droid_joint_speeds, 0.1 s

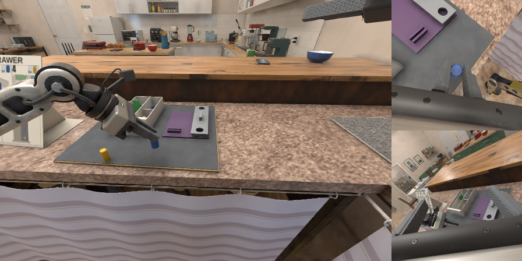R joints 79 35 -26 122 -110 71 50, 428 -59 383, 64 76 -12, 68 -64 -36, 110. L joints 57 72 -40 124 -85 69 -5, 423 207 102, 39 -52 -76, -80 -60 0, 21. Torso joints 366. Camera 126 19 343, 80 18 -57, 22 -98 0

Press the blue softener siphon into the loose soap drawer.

[0.00, 0.00, 0.00, 0.00, 0.00, 0.00, 0.00, 0.00, 0.29, -0.29, -0.04, -0.43, -0.35, 0.28, 0.39, 1.00, 0.000]
